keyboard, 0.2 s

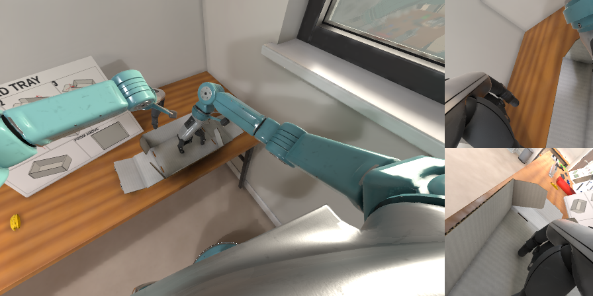R -118 511 365, -1 100 0, -86 0 -51, 46, tips 16 5 124, 15 90 125, 6 44 74. L -229 399 425, -26 96 8, -3 8 -100, 55, tips 15 1 124, 15 -94 125, 6 -43 74. Base. Camera 527, 0 82 57, 100 0 0

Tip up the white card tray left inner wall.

R> x14 L> d2 f26 w9 i1 e7 j2 x1
